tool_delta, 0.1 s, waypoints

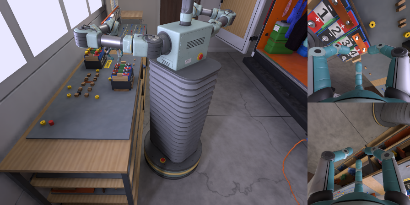R 314 498 1477, 0 100 0, -94 0 -33, 34, tips 0 -25 146, 22 12 147, -22 12 147. L -268 542 1154, 0 100 0, -100 0 0, 47, tips 0 31 132, 27 -15 132, -27 -16 133. Base. Camera 729, 1 64 77, 100 -1 0

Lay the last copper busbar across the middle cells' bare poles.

R501502499501500500501t500500500i500501500m499500500 L502501500500500501501t500500500i501499501m500500500 B506497473
